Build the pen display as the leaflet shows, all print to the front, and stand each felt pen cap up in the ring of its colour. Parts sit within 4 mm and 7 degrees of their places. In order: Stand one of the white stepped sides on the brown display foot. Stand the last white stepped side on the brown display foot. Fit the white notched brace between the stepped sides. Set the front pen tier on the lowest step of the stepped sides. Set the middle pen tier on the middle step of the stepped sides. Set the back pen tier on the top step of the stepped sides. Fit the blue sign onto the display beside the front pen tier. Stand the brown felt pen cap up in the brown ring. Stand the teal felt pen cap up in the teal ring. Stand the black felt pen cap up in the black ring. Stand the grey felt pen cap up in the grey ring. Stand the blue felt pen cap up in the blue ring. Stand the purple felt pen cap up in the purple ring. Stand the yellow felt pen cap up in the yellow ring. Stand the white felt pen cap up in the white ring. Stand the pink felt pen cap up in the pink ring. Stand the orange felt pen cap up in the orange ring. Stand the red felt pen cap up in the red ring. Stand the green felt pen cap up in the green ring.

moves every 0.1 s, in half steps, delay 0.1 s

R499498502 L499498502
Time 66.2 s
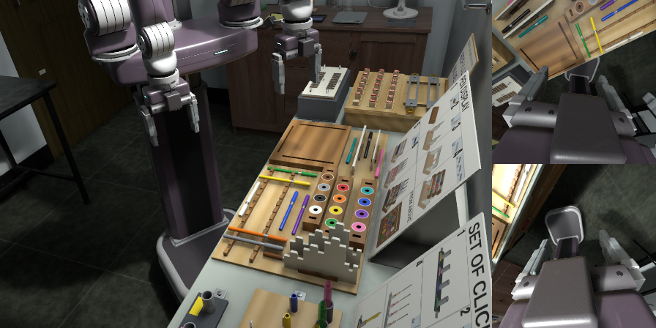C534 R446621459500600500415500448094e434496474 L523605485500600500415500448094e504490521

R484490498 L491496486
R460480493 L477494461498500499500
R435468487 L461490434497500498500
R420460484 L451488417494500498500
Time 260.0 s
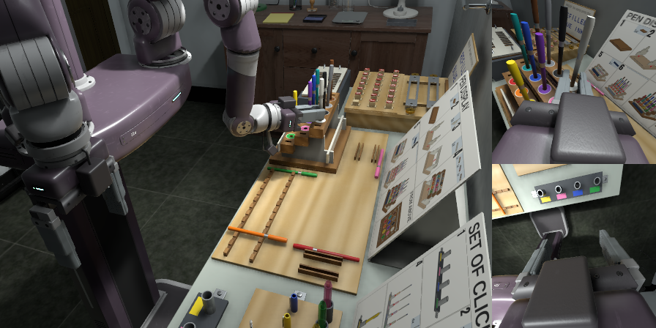C534 R442596350500600500467500406094e420481384 L538626490589518541542499409019e487547465

hold
hold
hold
hold
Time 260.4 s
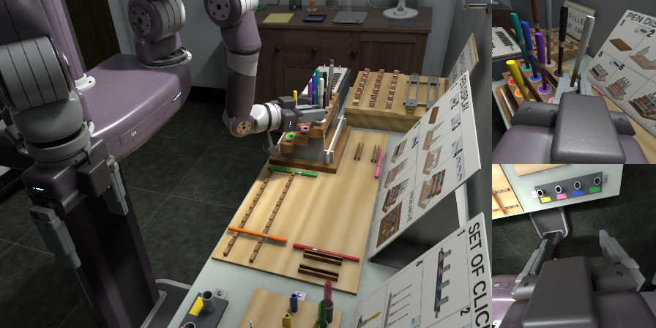C534 R442596350500600500467500406094e420481384 L538626490589518541542499409019e487547465

L480496493e495498483
Re503498495 L459492484e486496464
L453486479e474492457
Re499502502 L455486479505504503504e469488463
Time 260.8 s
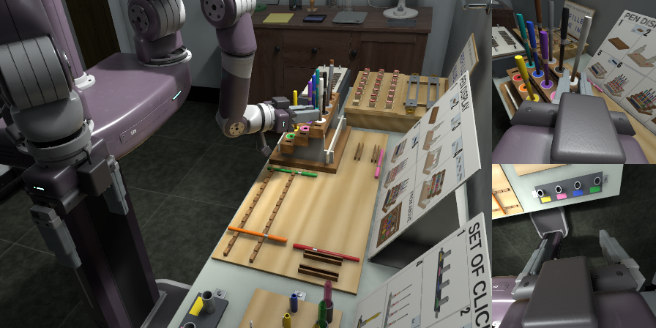C534 R442596350499600500467500406094e421481383 L532625488590518541542499409019e485546461

L464484474529518523500
L474486474555534545500
L486482471569542556500
L494480470572546560500
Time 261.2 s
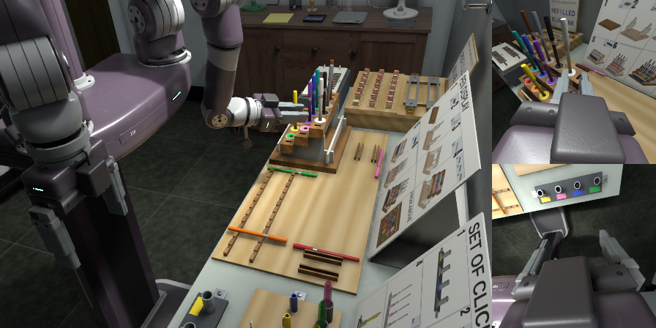C534 R442596350500600500467500406094e421481383 L526622482590528532523531408023e481540456

L507476471570546562500
L514478476563540558500
Re500502500 L510486485539526537500e516440506
Re500502500 Le527480487
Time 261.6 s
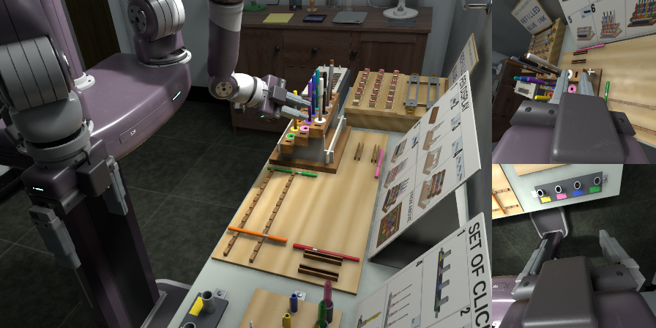C534 R442596350500600500467500406094e421481383 L527618476582552524475569432023e482520459

Re500502500 Le533500477
Re500502500 L501498502e533506475
Re500502500 Le533508475
L501498502502500499495
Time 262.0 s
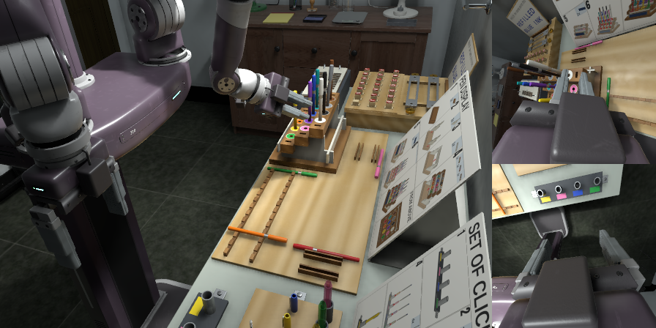C534 R442596350500600501467500406094e421481384 L527617476580555524472570435023e488518455

L511496495515514519500
L526492489532530541500
L534490487534538549500
L540492487527542547500
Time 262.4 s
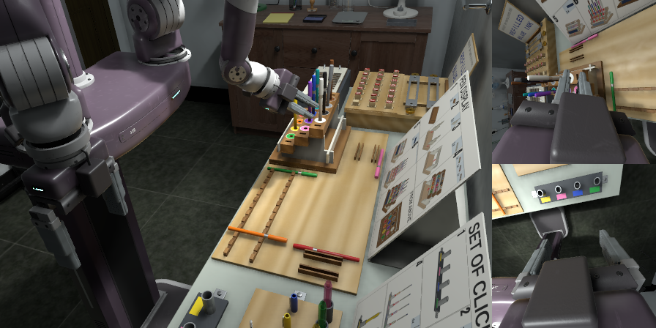C534 R442596350500600500467500406094e421481384 L531617474572566522450571451018e491512458

L544498488517544543500
L547502490511544541500
L551506491506544538500
L554510492501546535500
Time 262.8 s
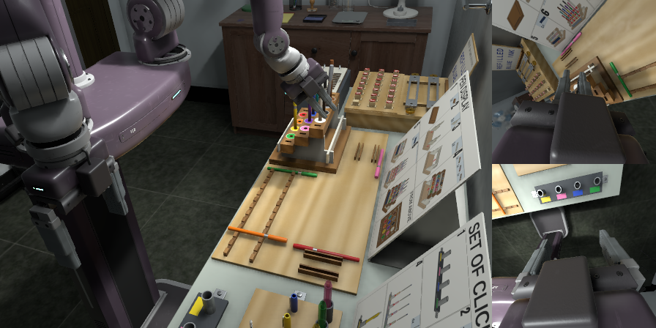C534 R442596350500600500467500406094e421481384 L540617472556582513422558476018e493502469

L547512496498538525500
L533512500498526517500
L525512500499520511500
L524510498498518509500
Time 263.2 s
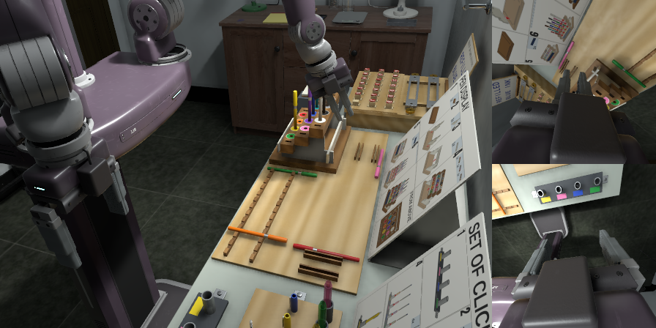C534 R442596350500600500467500406094e420481384 L550620471540592499408540501018e499503477

L526510495496518509500
L533520500500522515500
L552544509511532526500
L568568515516536529500
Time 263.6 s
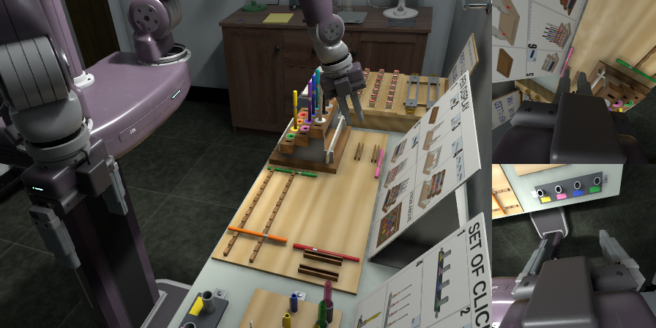C534 R442596350500600500467500406094e420481384 L556623471532594493406533513018e504507480

L573584520509528518500
L562594515498518507500
L547600513496508499500
L529594509
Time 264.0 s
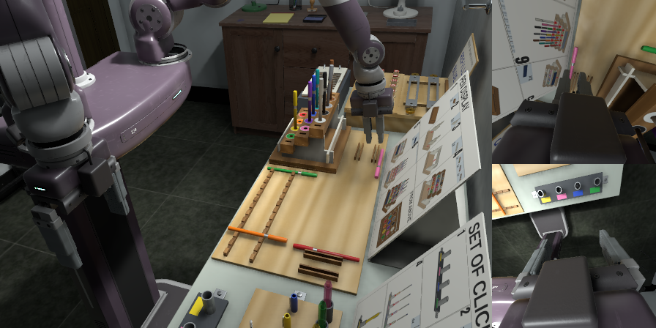C534 R442596350500600500467500406094e420481384 L571643475515599494407517534018e517529482

L515578502
L506554498
L499526498
hold
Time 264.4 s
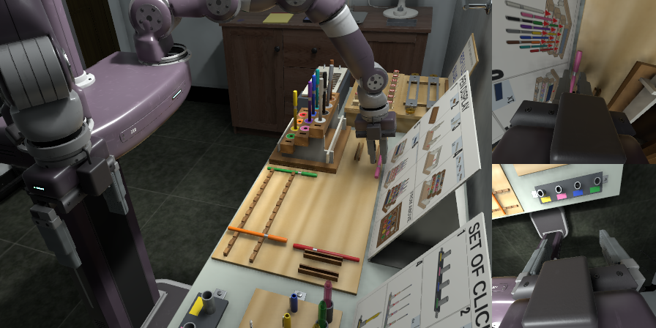C534 R442596350500600500467500406094e420481384 L575657476516598493407517534018e521547483

hold
hold
hold
hold
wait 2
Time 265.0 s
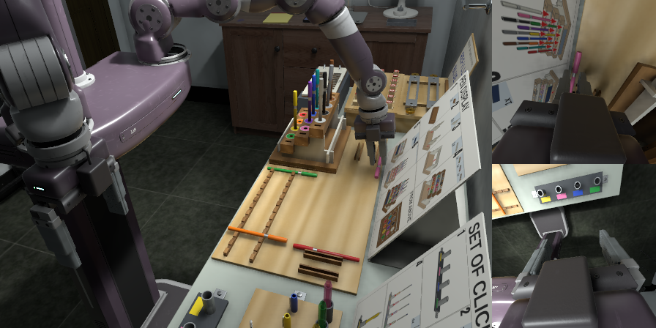C534 R442596350500600500467500406094e420481384 L574658476517598493408518534018e521547483

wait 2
L498504501498502501500
L500512500
L500516500
L498514501
